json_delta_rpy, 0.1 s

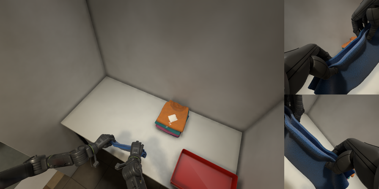R 587 -183 199, 30 13 -95, 87 37 32, 5, tips 13 33 104, 17 50 104, 3 50 105, -11 47 102, -24 48 92. L 554 -48 199, 46 -24 -86, -87 9 -49, 4, tips 13 -32 104, 17 -48 105, 4 -48 104, -11 -42 102, -24 -43 92. Base. Camera 351 -370 1069, 54 31 -78, 49 -87 -1

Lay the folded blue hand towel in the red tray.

{"right": {"position": {"x": 0.2, "y": -13.6, "z": 0.9}, "rotation": {"roll": -0.2, "pitch": 0.2, "yaw": 0.8}, "grip": 0.00}, "left": {"position": {"x": -3.5, "y": -14.8, "z": 1.6}, "rotation": {"roll": -0.9, "pitch": 0.6, "yaw": 0.4}, "grip": 0.00}}
